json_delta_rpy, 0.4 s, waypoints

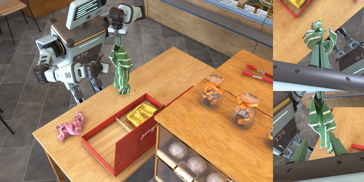R 478 -96 416, -45 79 -42, 87 50 -1, 56. L 429 52 466, 0 -1 -100, -83 -56 1, 2. Base. Camera 1579 -834 1433, -54 48 -69, 68 73 -2

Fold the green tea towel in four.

{"right": {"position": {"x": 0.0, "y": -0.2, "z": 0.0}}, "left": {"position": {"x": -0.1, "y": 0.0, "z": 0.1}}, "base": {"forward": 0.1, "left": 0.0, "turn_left": 0.0}}
